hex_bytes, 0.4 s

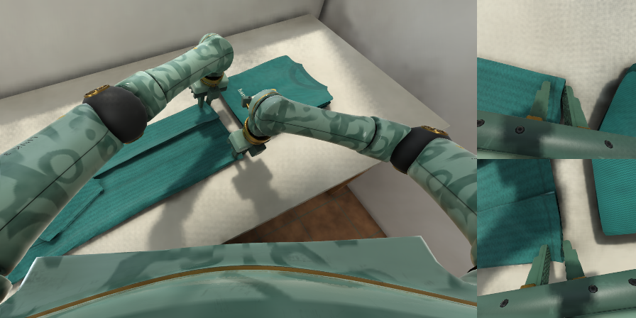R 3 492 282, -30 95 11, 83 21 52, 21. L -119 492 481, -29 95 13, 83 19 52, 20. Base. Camera 1310, 0 89 47, 100 0 0

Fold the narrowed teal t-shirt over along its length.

7FD7BE7FD808802800E788047BF802816804806E6C800800800
